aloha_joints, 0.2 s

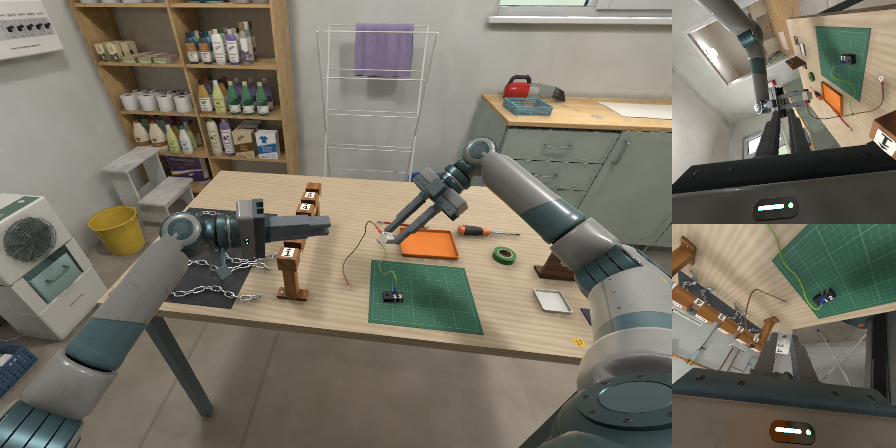R joints 35 63 -17 87 111 -92 -87, 572 -435 172, 12 73 -67, -97 -7 -24, 24. L joints 54 4 -50 82 109 -55 19, 583 -251 256, -22 -97 -11, 27 5 -96, 15. Torso joints 694. Camera 133 -44 633, 71 -37 -60, -47 -88 0
[0.950, 0.078, -0.880, 1.426, 1.907, -0.968, 0.329, 0.12, 0.603, 1.101, -0.295, 1.510, 1.944, -1.605, -1.519, 0.19, 0.694]

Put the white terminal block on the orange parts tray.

[0.958, 0.103, -0.857, 1.427, 1.930, -0.998, 0.323, 0.12, 0.869, 1.020, -0.471, 1.245, 1.701, -1.833, -1.742, 0.00, 0.694]
